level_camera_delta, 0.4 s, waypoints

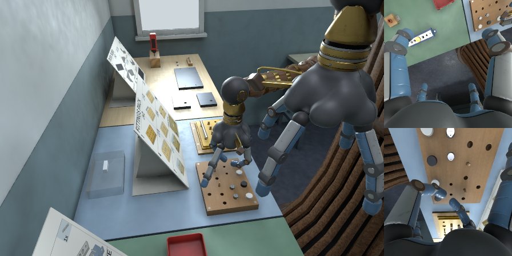R 120 613 691, 0 100 2, -78 -1 63, 16, tips 0 -18 163, 146 0 158, 0 18 163, -145 0 157. L 203 309 348, 0 100 1, -52 0 85, 195, tips 0 110 179, 110 0 179, 0 -110 179, -110 0 179. Base. Camera 672, -1 56 83, 100 2 0

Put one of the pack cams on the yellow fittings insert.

R501505429498512500501t500500500i500500500m500500500 L500500500 B500500500
